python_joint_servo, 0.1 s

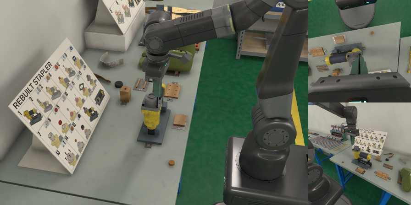R joints -5 11 98 0 70 -170, 422 -35 1023, 0 0 -100, 9 100 0, 3. Torso joints 403. Base. Camera 261 821 1673, 15 -77 -62, -98 -20 1
arm.servo_j([-0.084, 0.198, 1.717, 0.002, 1.226, -2.973])
arm.gripper.move(0.003)
torso.move(0.403)
base.move(0.000, 0.000, 0.000)

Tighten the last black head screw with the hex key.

arm.servo_j([-0.083, 0.203, 1.722, 0.002, 1.216, -2.977])
arm.gripper.move(0.000)
